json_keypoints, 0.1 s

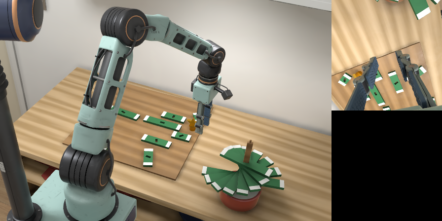R 504 -159 188, -1 -1 -100, -100 10 0, 43. Base. Camera -583 -447 1105, 73 29 -61, 39 -92 4
{"arm": {"points": [504.7, -158.3, 307.9, 535.3, -162.1, 187.8, 472.8, -155.9, 188.0]}, "base": [0.0, 0.0, 0.000]}

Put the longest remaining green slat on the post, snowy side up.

{"arm": {"points": [529.9, -118.5, 292.9, 561.1, -120.5, 172.9, 498.5, -116.0, 172.9]}, "base": [0.1, 0.0, 0.000]}
